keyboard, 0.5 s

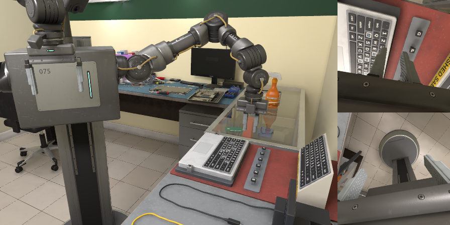R -312 165 673, 0 100 0, -97 0 -26, 110. L 326 392 914, 0 100 0, 89 0 -46, 27. Base. Camera 1304, 0 33 94, 100 1 0

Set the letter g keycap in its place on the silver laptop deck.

L> d53 f44 q1
